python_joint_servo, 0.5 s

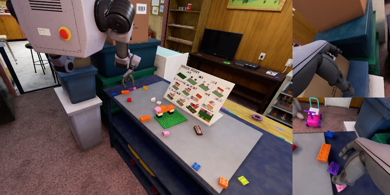R joints 35 -13 48 12 -100 -88, 479 -112 56, -22 -29 -93, -25 94 -23, 58, tips 15 10 124, 24 83 125, 5 83 125, -11 40 66, -27 38 59. L joints 20 2 131 2 -114 1, 470 275 352, 0 0 -100, -100 0 0, 96, tips 15 12 123, 26 -105 124, 5 -106 125, -16 -106 122, -40 -102 103. Torso joints 700. Base. Camera -586 -456 642, 83 14 -53, 20 -98 5
right.servo_j([0.612, -0.227, 0.831, 0.209, -1.745, -1.537])
right.gripper.move(0.058)
right.move_thumb(0.015, 0.010, 0.124)
right.move_index(0.024, 0.083, 0.125)
right.move_middle(0.005, 0.083, 0.125)
right.move_ring(-0.011, 0.040, 0.066)
right.move_little(-0.027, 0.038, 0.059)
left.servo_j([0.357, 0.026, 2.280, 0.028, -1.991, 0.019])
left.gripper.move(0.096)
left.move_thumb(0.015, 0.012, 0.123)
left.move_index(0.026, -0.105, 0.124)
left.move_middle(0.005, -0.106, 0.125)
left.move_ring(-0.016, -0.106, 0.122)
left.move_little(-0.040, -0.102, 0.103)
torso.move(0.700)
base.move(0.000, 0.000, 0.000)

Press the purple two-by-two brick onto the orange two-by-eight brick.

right.servo_j([0.628, -0.203, 0.717, 0.225, -1.665, -1.559])
right.gripper.move(0.039)
right.move_thumb(0.015, 0.020, 0.124)
right.move_index(0.023, 0.073, 0.125)
right.move_middle(0.005, 0.073, 0.125)
